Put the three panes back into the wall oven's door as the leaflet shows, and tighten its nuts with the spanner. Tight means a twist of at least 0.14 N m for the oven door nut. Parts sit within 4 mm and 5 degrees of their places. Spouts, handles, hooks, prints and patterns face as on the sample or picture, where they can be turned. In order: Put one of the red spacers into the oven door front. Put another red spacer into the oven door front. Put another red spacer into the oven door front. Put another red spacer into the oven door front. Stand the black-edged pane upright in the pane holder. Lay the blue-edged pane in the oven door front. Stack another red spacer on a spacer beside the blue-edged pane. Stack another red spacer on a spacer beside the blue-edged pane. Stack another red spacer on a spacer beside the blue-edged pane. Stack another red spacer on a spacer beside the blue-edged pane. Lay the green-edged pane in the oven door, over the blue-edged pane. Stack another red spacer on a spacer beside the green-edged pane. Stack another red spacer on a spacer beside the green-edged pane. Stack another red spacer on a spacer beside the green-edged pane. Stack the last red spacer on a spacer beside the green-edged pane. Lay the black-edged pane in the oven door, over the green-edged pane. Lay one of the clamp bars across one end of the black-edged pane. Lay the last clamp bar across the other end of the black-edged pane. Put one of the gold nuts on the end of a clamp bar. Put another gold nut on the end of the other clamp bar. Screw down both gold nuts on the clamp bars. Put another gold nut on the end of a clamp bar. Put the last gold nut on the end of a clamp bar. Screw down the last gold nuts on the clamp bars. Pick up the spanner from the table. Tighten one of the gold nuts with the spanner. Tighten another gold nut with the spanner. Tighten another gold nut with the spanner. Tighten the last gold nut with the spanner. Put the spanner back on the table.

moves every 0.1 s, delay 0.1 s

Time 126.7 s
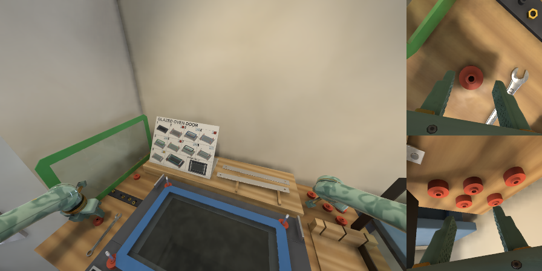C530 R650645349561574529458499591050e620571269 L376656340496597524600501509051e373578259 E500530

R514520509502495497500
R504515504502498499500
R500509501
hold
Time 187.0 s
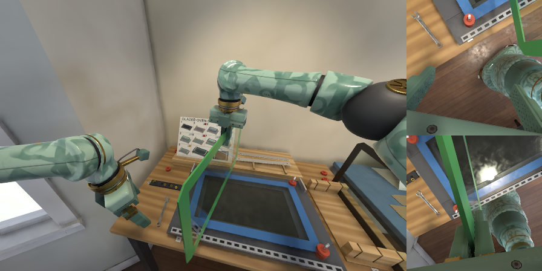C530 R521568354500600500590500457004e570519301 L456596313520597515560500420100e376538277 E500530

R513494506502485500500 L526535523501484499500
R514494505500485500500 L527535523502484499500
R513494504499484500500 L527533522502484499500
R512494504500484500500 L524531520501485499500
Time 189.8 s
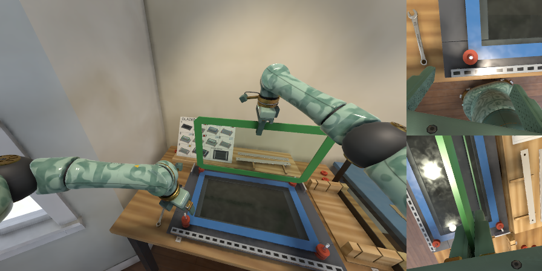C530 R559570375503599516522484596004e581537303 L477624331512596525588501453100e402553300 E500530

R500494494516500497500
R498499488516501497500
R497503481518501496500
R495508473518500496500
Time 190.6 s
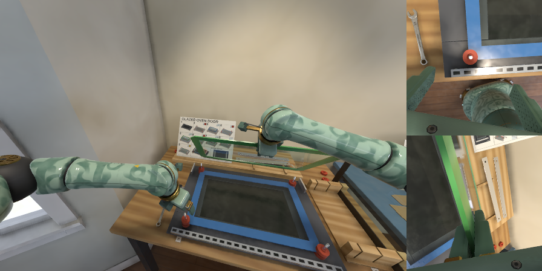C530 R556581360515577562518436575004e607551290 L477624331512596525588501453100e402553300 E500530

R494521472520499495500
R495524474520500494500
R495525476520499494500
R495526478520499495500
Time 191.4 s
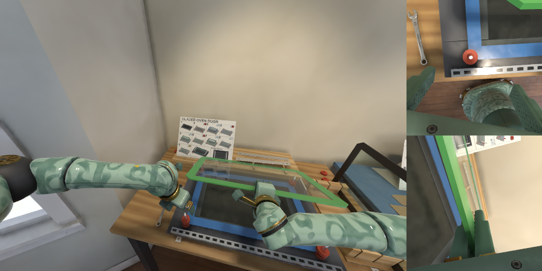C530 R552609342521537590509407536004e610576279 L477624332512596525588501453100e402553300 E500530

R498527492517500495500e488522496
R499526493518502495500
R500525493518502495500
R498518493515499495500
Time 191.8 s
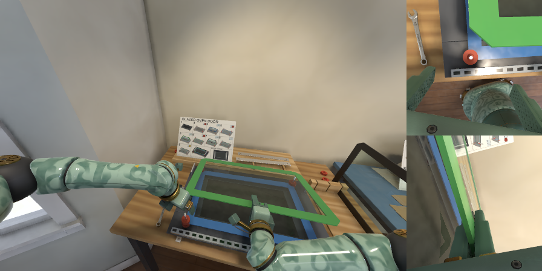C530 R551625339523520595506402519004e606586276 L477624332512596525588501453100e402553300 E500530

R498509495512499495500
R500499498511501496500
hold
R500492500
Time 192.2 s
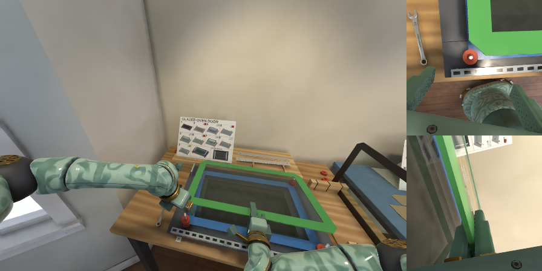C530 R551632337523515596503401515004e602592275 L477624332512596525588501453100e402553300 E500530

hold
hold
hold
L499499497
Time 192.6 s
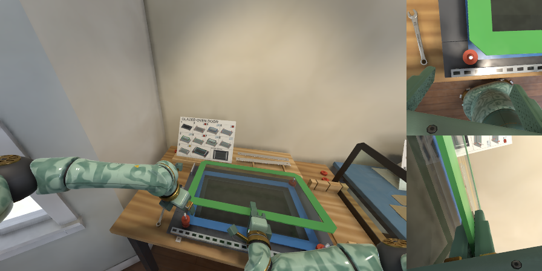C530 R551632337524515596503401515004e602591275 L477624332512596525588501453100e402553300 E500530

L499498497
hold
hold
hold
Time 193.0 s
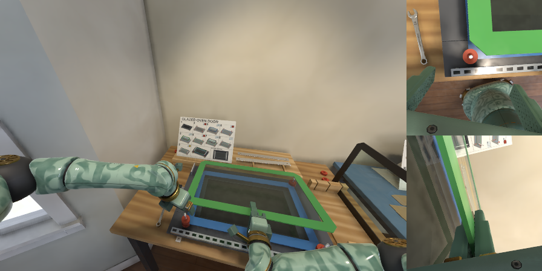C530 R551631337524515596503401515004e602591275 L477624331512596525588501453100e402553300 E500530

hold
R500496500510501498500
R500502500
R498509499510502498500
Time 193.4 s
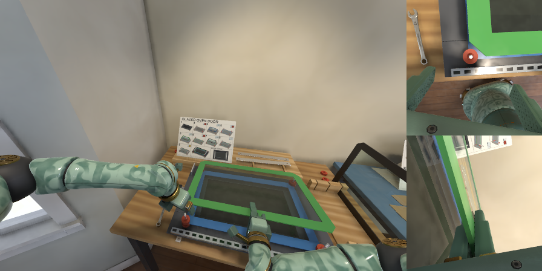C530 R551633338524514596503401513004e602591275 L477624331512596525588501453100e402553300 E500530

R497512498e490508501
R500513499
R501513500
R500509499
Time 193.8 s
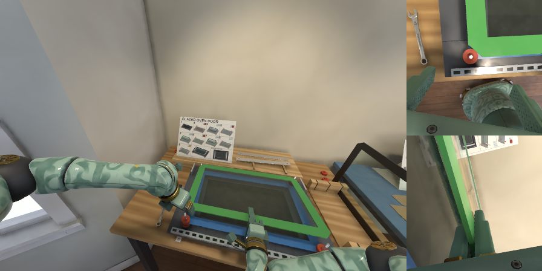C530 R550642337523513596503401513004e599595275 L477624331512596525588501453100e402553300 E500530

R498505498
R499500499
R502498500
R501495500508503498500
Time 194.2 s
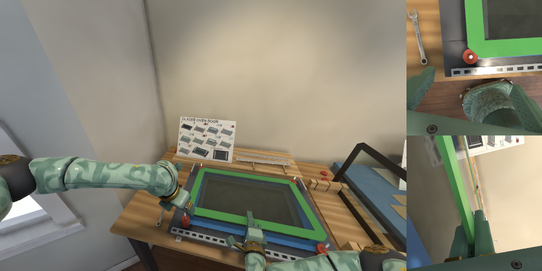C530 R550647337522514597503401514004e596597274 L477624331512596525588501453100e402553300 E500530

R499495499505500499500
R499494499504499500500
R500496499
hold
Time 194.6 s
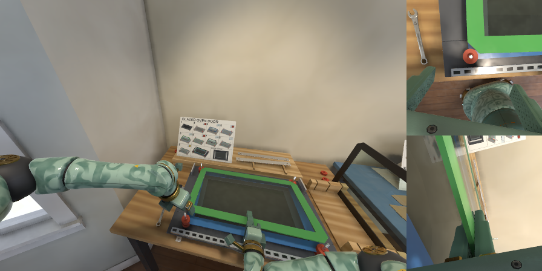C530 R550648337524515596503401515004e595598274 L477624331512596525588501453100e402553300 E500530

hold
hold
R500499498506499499500
R499503498508499499500
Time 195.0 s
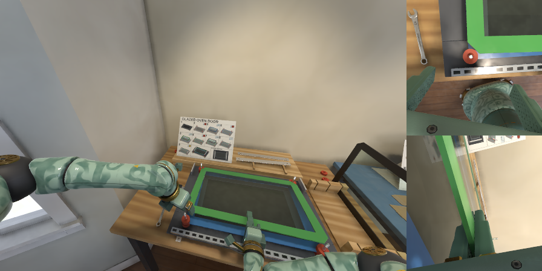C530 R550648337524514596503401514004e595598274 L477624331512596525588501453100e402553300 E500530

R499504498508500499500
R499503498508500499500
R499500498507499499500
R499498499503499500536
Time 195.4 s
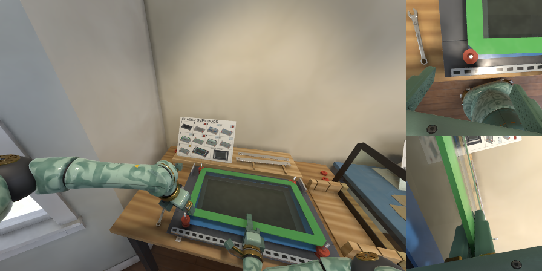C530 R550652337524509597502400509004e592601272 L477624331512596525588501453100e402553300 E500530

hold
hold
hold
hold
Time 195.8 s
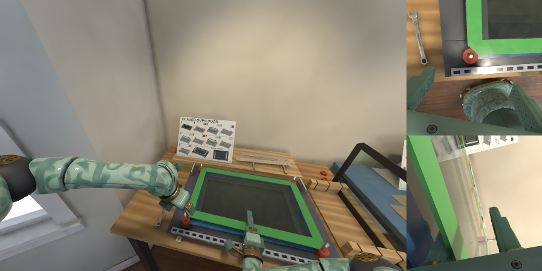C530 R550652337523507597502400506041e592602272 L477624331512596525588501453100e402553300 E500530

R500501499497500501500e502495504
R500503500493500502500
R500504500491500502500
R500504499490500502500
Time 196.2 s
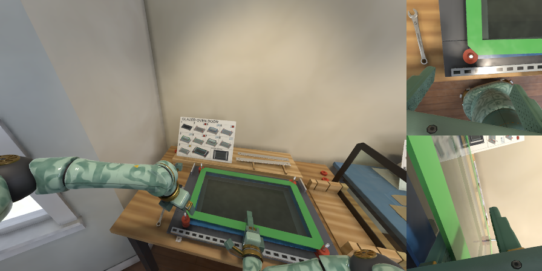C530 R550653337523512597503401512041e592601273 L477624331512596525588501453100e402553300 E500530

R498501490492500502500
R496497480
R494496475
R494495474e504505491
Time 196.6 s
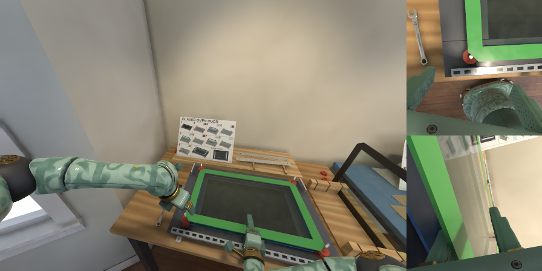C530 R549654333523520595505402520040e594600272 L477624331512596525588501453100e402553300 E500530

R494495475e503504492
R495496478
R497496487
hold
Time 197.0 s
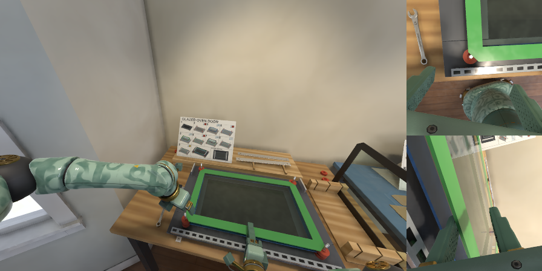C530 R547653324523521595505402520041e595602269 L477624331512596525588501453100e402553300 E500530

R499498497
hold
R499498498
R500498500
R500498501
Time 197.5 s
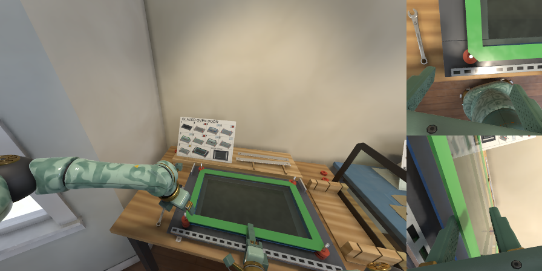C530 R547653324523521595505402521040e595602268 L477624331512596525588501453100e402553300 E500530

R500498502
R500498503
R501497504
R501497504
R501497504
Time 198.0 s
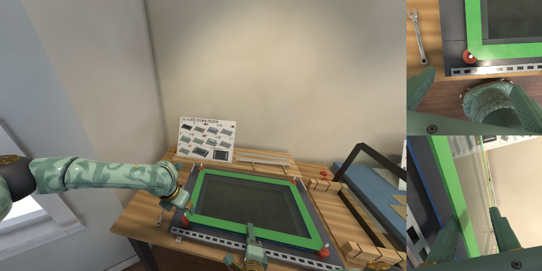C530 R547653325523522595505402521041e595602269 L477624331512596525588501453100e402553300 E500530

R500498504
R500500502
R500501500
R500502499
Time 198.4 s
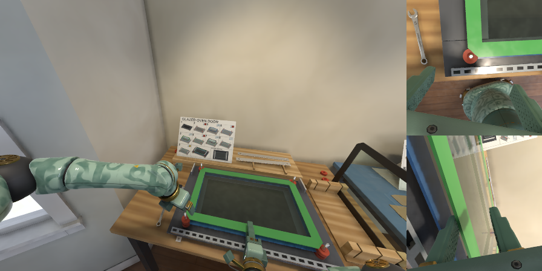C530 R548653326523522595505402521041e595602269 L477624331512596525588501453100e402553300 E500530

R500502499
R500503500
R500502499
R499501496
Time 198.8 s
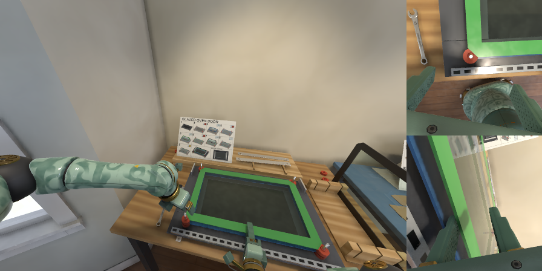C530 R548655327523521595505402521040e594603269 L477624331512596525588501453100e402553300 E500530

R499500493
R498498490
R498497488
R497495485
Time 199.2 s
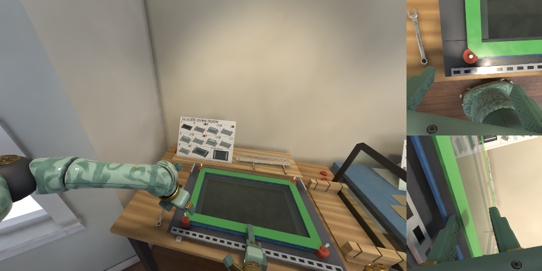C530 R547655324523521595505402520040e595603268 L477624331512596525588501453100e402553300 E500530

R497493485
R498495490e501501498
hold
hold
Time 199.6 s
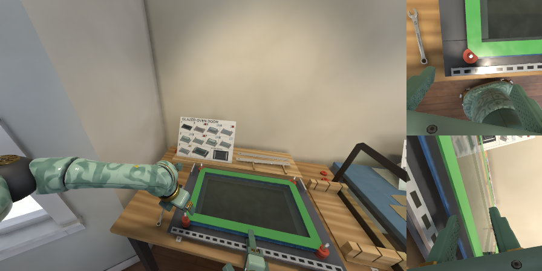C530 R546653318523521595505402521040e596605265 L477624331512596525588501453100e402553300 E500530

hold
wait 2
R500500500
R500501501
hold
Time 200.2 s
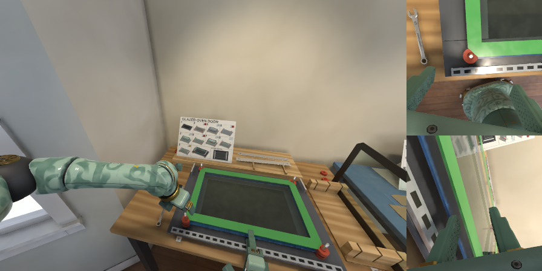C530 R546653319523521595505402520040e595604266 L477624331512596525588501453100e402553300 E500530

hold
hold
R502498500497500500500 L500493500
R505496501494500501500 L500485500
R508494501490500502500 L500474499
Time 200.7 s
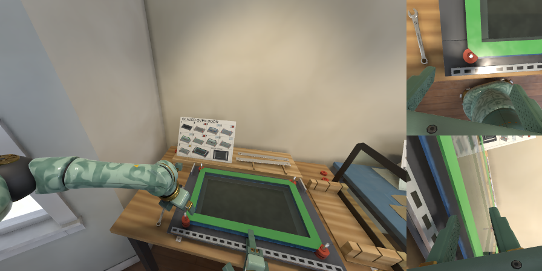C530 R546653319523523595505403522040e596604266 L477623331512596525588501453100e402552300 E500530

R510492500487500503500 L500466499
R512491500485500503500 L500460500
R513490500483500503500 L500456500
R512490499482500504500e521472507 L500459499
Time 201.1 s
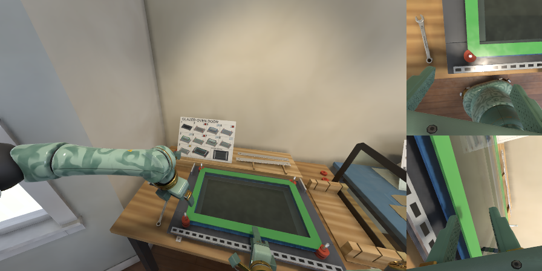C530 R550650319521541589509409540040e604597268 L477608331512596525588501453100e401543300 E500530

R512489499483500504500e520472507 L500465499
R510485499486500503500e517476504 L500475500
R507480500489500502510e515478502 L500483500
R504472499488500502500 L500491500
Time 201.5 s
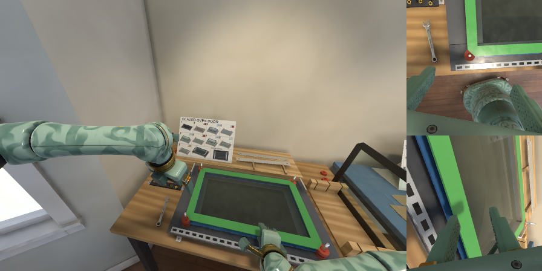C530 R555644318518563576514422561040e613585270 L477593331513596525588501453100e401534298 E500530

R501466498485500503500
R499464497484500504500
R499464497483500504500
R499463496482500503500
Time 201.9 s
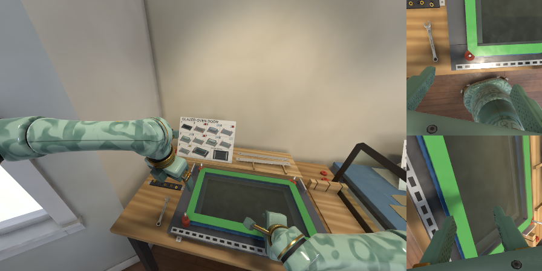C530 R556631317514578560517438577050e618574271 L477591331513596525588501453100e401532298 E500530

R499462496482501503500
R499462496482501504500
R499463496482500504500
R499463496483500504500
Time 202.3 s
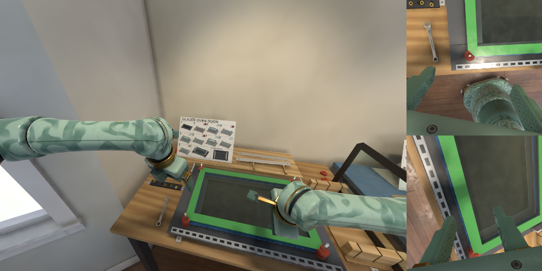C530 R556614315508593537521462590050e620561275 L477591331513596525588501453100e401532298 E500530

R499463497483501503500
R499464497484501503500
R499468497486500503500
R499477498489500502500
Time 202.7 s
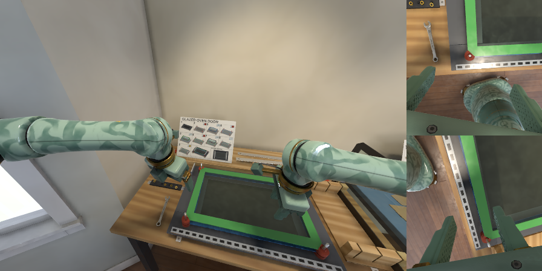C530 R555598313502599513522487597050e620549278 L477591331513596525588501453100e401532298 E500530

R500485498492500502500
R500493499
hold
hold
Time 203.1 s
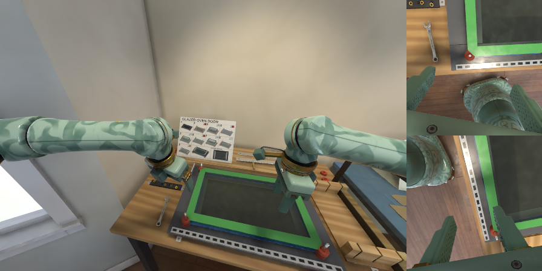C530 R555590313499600501522500598050e619545279 L477591331513596525588501453100e401532298 E500530

hold
hold
L500499500
L501500501
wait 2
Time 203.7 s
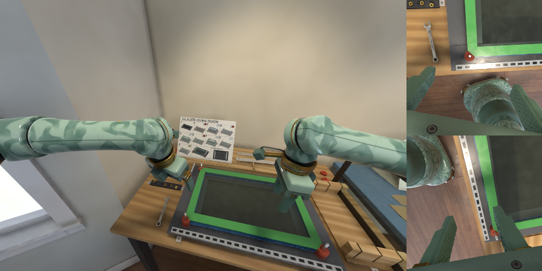C530 R555591313499600501522499598050e619545279 L477591332513596525588501453100e401532298 E500530

hold
B501499500
B503495502
B507489504
B511484505
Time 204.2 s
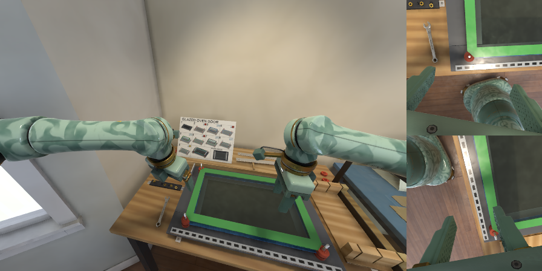C530 R555590313499600501522499598050e619545279 L477591332513596525588500453100e401532299 E500530

B514479506
B517474508
B519470510
B522466511
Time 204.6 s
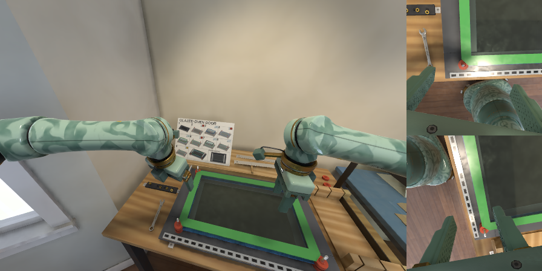C530 R555591313499600501522499598050e617545278 L477591332513596525588500453100e400532298 E500530

B524463512
B526461512
B527459513
B527459513
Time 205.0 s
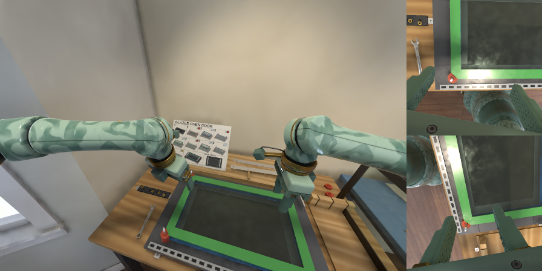C530 R555591313499600501522499598050e617545277 L477591332513596525588501453100e399532297 E500530

R500499499 B527459513
B526460513
B526461513
L499499499 B525463512
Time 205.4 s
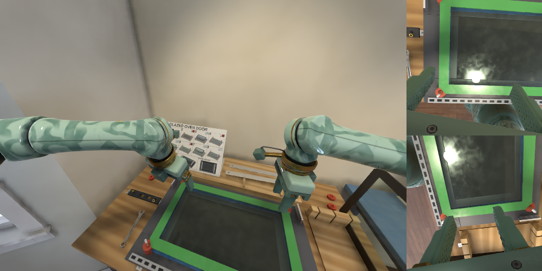C530 R555591313499600501522499598050e617544277 L477591332513596525588501453100e399532298 E500530

B522466511
B520469510
B517474508
B514478507
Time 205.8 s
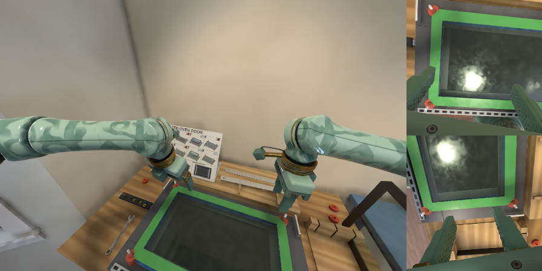C530 R555591313499600501522499598050e617544278 L477591332513596525588501453100e399532298 E500530

B511483505
B508488504
B504494502
hold
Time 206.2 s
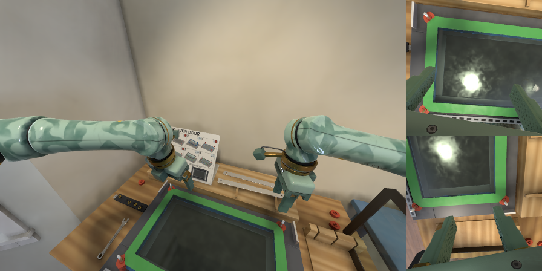C530 R555591313499600501522500598050e618544278 L477591332512596525588501453100e400532298 E500530

hold
hold
hold
hold
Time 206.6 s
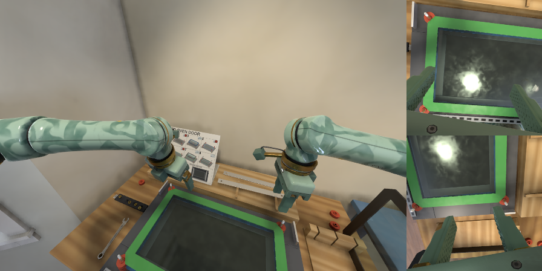C530 R555590313499600501522499598050e619545279 L477591332513596525588501453100e401532298 E500530

R500501500 L500501500
R499505499e501503500 L499505499e501504500
R500511499e501507501 L500511499e500510502
R501517500e501513502 L500517500e500516503
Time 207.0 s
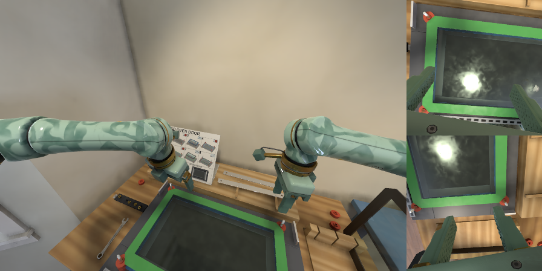C530 R555591312499600501522499598050e619543279 L477591331513596525588501453100e401531298 E500530

R500521501e501518503 L500522501e499520504
R500525500e501521503 L500525500e499523504
R500527500e501522503 L499527500e499523505
R500525500e501522503 L500526500e499522505
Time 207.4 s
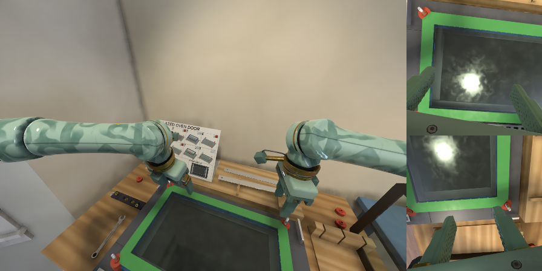C530 R555592310499600501522499598050e619542277 L477592329513596525588501453100e401531297 E500530

R500521500499500500500e501519503 L500521500499500500500e499519505
R500516499e501515503 L500515499e499516504
R500516499e501517503 L500516499e499517504
R499516499e501516503 L500517499e499516504
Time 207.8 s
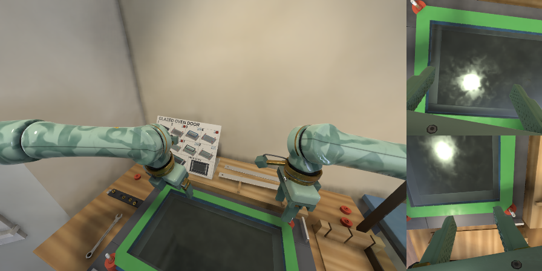C530 R555593307499600500522500598050e620542276 L477593326513596524588500453100e400531296 E500530

R500514500e501514503 L500515500e499514503
R500515500e502515503 L500515500e499514504
R500518500e502518503 L500517500e499517505
R500518499e502518503 L499518499e499517505
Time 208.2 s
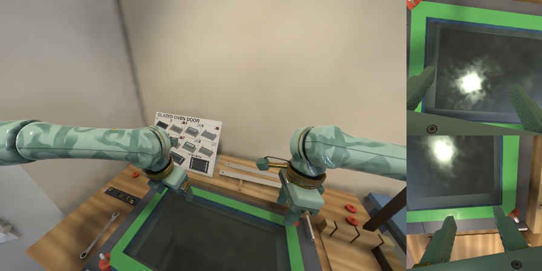C530 R555593305499600500522500598050e620541275 L477593324513596524588500453100e400530296 E500530

R500517499e502517503 L500517499e499516505
R500517499e502517504 L500517499e499517505
R500519500e502519504 L500519500e499518506
R500518500e502518504 L500519500e499517505
